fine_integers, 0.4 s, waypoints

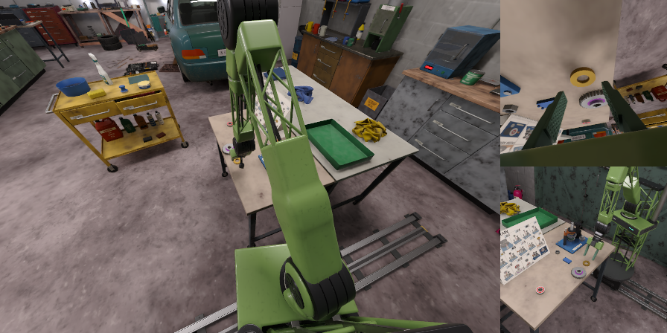R 724 185 52, 48 13 -87, -27 96 0, 62. Base. Camera 17 187 793, 65 -7 -76, -11 -99 0
72400,18545,5241,-3529,25984,930,6165,0,0,0

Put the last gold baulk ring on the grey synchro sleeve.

74759,19179,984,-3622,25983,967,6165,4,-2,-1
